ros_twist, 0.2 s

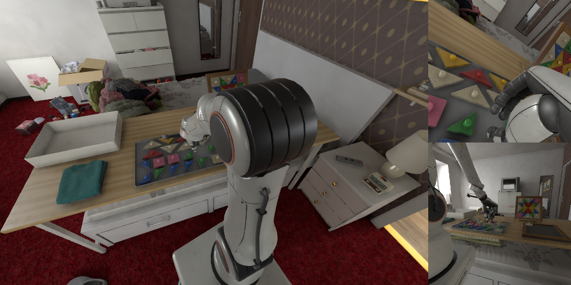R 572 -96 90, 4 -4 -100, 89 -46 5, 22, tips 22 45 177, 33 88 178, 9 88 178, -14 57 93, -31 56 85. Base. Camera 11 116 728, 60 -35 -72, -50 -86 0

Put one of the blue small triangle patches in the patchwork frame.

twist: {linear: {x: -0.036, y: 0.227, z: -0.013}, angular: {x: 0.01, y: -0.01, z: 0.06}}
gripper: {position: 0.022}
thumb: {thumb_x: 0.000, thumb_y: 0.000, thumb_z: 0.000}
index: {index_x: 0.000, index_y: 0.000, index_z: 0.000}
middle: {middle_x: 0.000, middle_y: 0.000, middle_z: 0.000}
ring: {ring_x: 0.000, ring_y: 0.000, ring_z: 0.000}
little: {little_x: 0.000, little_y: 0.000, little_z: 0.000}
cmd_vel: {linear: {x: 0.000, y: 0.000}, angular: {z: 0.00}}
